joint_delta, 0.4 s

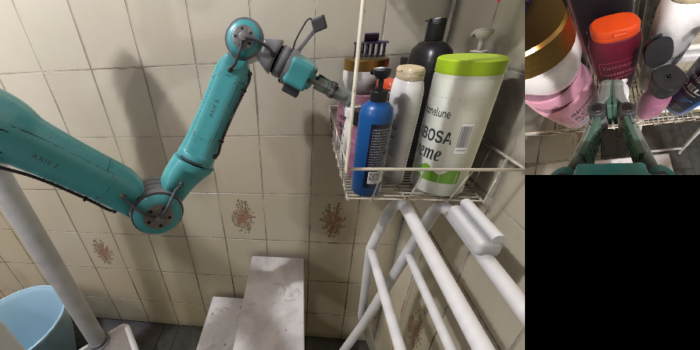R joints 13 34 114 -30 -91 -161, 951 -276 1111, 58 -66 -48, -75 -66 -1, 0. Camera 470 -626 1259, 51 71 -49, 79 -61 -6

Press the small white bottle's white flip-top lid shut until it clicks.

R517544500530429464540
